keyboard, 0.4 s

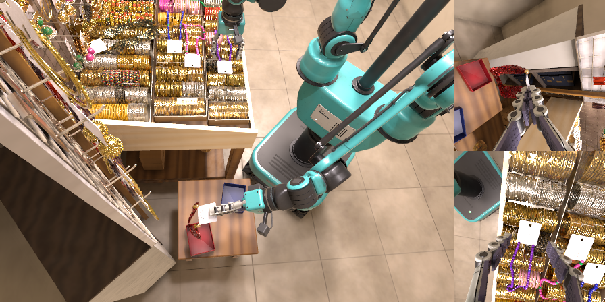R 75 745 740, -1 100 2, -100 0 -4, 73. L 50 796 176, -82 57 -8, -56 -82 -7, 1. Camera 1617, 9 90 42, 99 -10 0

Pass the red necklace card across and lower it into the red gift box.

L> f20 s16 k1 q4 x1
